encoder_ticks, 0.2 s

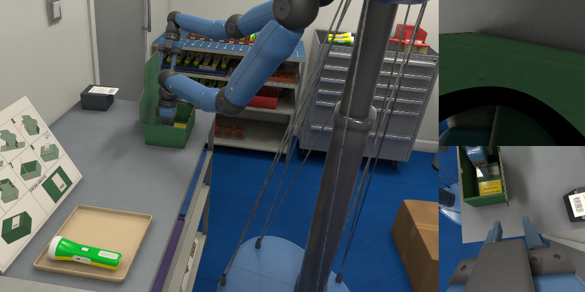R joints 14 54 37 33 -104 -115, 677 -243 188, -8 57 -82, 96 25 8, 44. L joints -25 25 67 0 -92 39, 537 1 18, 0 0 -100, 24 -97 0, 58. Torso joints 737. Base. Camera -105 1257 744, 28 -83 -48, -93 -36 7
2208,2665,2472,2425,865,735,44,1762,2332,2809,2049,1002,2495,58,737,0,0,2048

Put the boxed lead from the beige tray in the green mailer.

2208,2665,2473,2425,865,735,44,1762,2332,2807,2049,1003,2495,70,737,0,0,2048
